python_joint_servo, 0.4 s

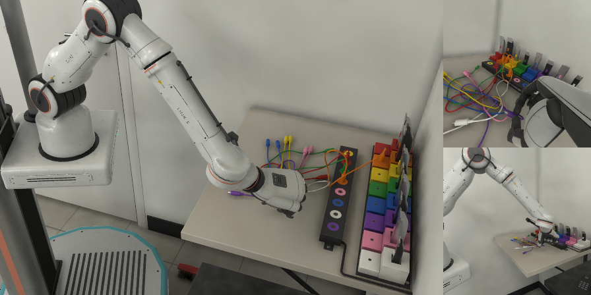R joints 37 35 103 -92 -45 102, 653 -221 36, 12 36 -93, 99 -6 10, 0, tips 26 53 154, 30 79 158, 9 63 89, -14 61 79, -31 60 72. Torso joints 525. Base. Camera 392 -1119 919, 8 79 -61, 100 -9 2
arm.servo_j([0.645, 0.618, 1.802, -1.599, -0.793, 1.787])
arm.gripper.move(0.000)
arm.move_thumb(0.026, 0.053, 0.154)
arm.move_index(0.030, 0.079, 0.158)
arm.move_middle(0.009, 0.063, 0.089)
arm.move_ring(-0.014, 0.061, 0.079)
arm.move_little(-0.031, 0.060, 0.072)
torso.move(0.525)
base.move(0.000, 0.000, 0.000)

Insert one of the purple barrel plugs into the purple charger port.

arm.servo_j([0.650, 0.599, 1.729, -1.568, -0.855, 1.564])
arm.move_thumb(0.030, 0.065, 0.148)
arm.move_index(0.028, 0.067, 0.151)
arm.move_middle(0.009, 0.064, 0.089)
arm.move_ring(-0.014, 0.060, 0.079)
arm.move_little(-0.030, 0.059, 0.073)
